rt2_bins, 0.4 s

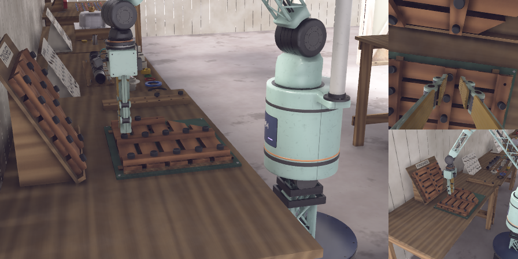R 707 209 86, 1 0 -100, 0 -100 0, 35. Base. Camera 857 1799 613, -22 -92 -33, -97 23 -1

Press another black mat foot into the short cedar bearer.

0 105 67 133 128 128 128 205 128 128 128
